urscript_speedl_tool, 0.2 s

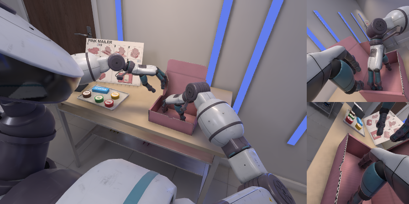R 136 625 761, 10 99 14, -71 -2 70, 112, tips 19 -10 152, 28 123 155, 6 122 155. L 41 486 820, 47 88 7, -87 48 -8, 32, tips 21 -32 154, 30 -83 155, 6 -86 155. Base. Camera 1445, 2 58 82, 100 -4 0

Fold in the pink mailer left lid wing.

speedl(in_tool([0.000, 0.000, 0.000, 0.00, 0.00, 0.00]), a=5) # right
rq_move(47) # right
set_thumb([0.000, -0.007, -0.002]) # right
set_index([0.000, 0.000, 0.000]) # right
set_middle([0.000, 0.000, 0.000]) # right
speedl(in_tool([-0.038, 0.084, -0.028, 0.31, 0.41, 0.62]), a=5) # left
rq_move(187) # left
set_thumb([0.000, 0.000, 0.000]) # left
set_index([0.000, 0.000, 0.000]) # left
set_middle([0.002, 0.003, -0.005]) # left
set_base([0.000, 0.000, 0.00])
